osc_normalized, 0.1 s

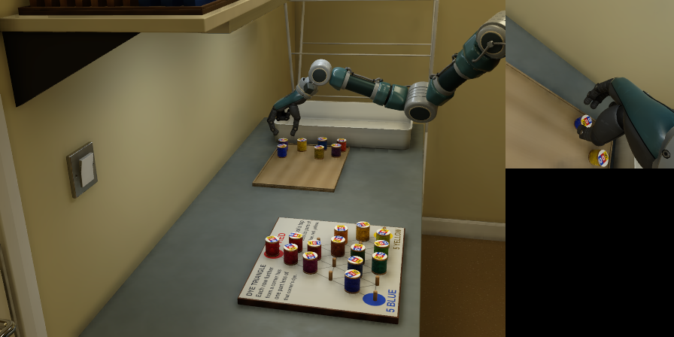R 252 -758 107, 3 -4 -100, 53 -85 4, 39, tips 15 20 124, 24 73 125, 7 74 125, -10 40 66, -22 40 59. Base. Camera 1589 512 708, -64 -68 -37, -72 69 -4

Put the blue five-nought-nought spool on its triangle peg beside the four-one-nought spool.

[-0.022, -0.041, -0.039, -0.003, -0.006, -0.034, 0.19, 0.000, 0.000, 0.000, 0.000, 0.000, 0.000, 0.000, 0.000, 0.000, 0.000, 0.000, 0.000, 0.000, 0.000, 0.000, 0.000, 0.000, 0.000]
